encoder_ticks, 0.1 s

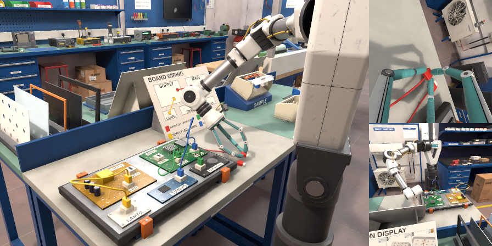R joints 78 60 -124 82 -73 92 77, 237 -393 883, -77 0 -64, -32 87 38, 15, tips 0 -18 198, 7 4 196, -14 9 199. Torso joints 482. Base. Camera 36 580 1377, 39 -84 -37, -90 -43 2
2936,2735,638,2980,1222,3100,2921,15,0,-18,198,7,4,196,-14,9,199,482,0,0,2048

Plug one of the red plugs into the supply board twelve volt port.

2935,2753,644,2977,1245,3096,2943,2,0,-14,197,11,6,197,-10,2,197,482,0,0,2048
